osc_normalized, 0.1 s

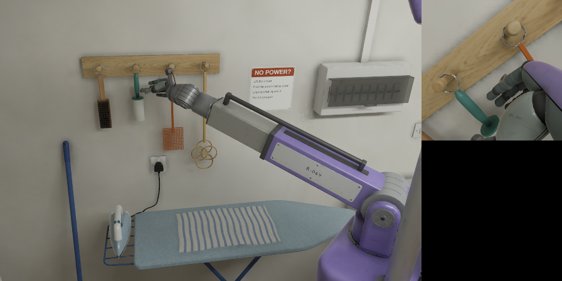R 897 97 1348, 91 36 -22, 38 -93 4, 50, tips 15 15 122, 21 80 123, 4 80 123, -13 80 119, -28 82 106. Camera -124 971 1765, 58 -70 -43, -77 -64 1

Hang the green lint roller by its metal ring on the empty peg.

[-0.102, 0.026, -0.016, 0.000, 0.000, 0.000, -0.08, 0.000, 0.000, 0.000, 0.000, 0.000, 0.000, 0.000, 0.000, 0.000, 0.000, 0.000, 0.000, 0.000, 0.000, 0.000]
